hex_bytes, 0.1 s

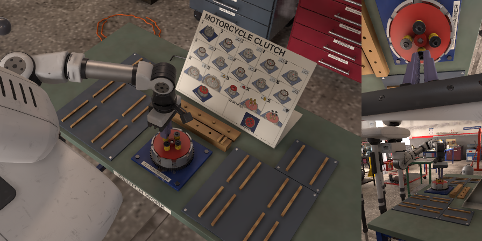R -42 928 751, 0 100 0, -49 0 -87, 9. Base. Camera 1026, 0 76 65, 100 0 0

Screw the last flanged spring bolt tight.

8007FF80E7F8802AAFFFF800800800
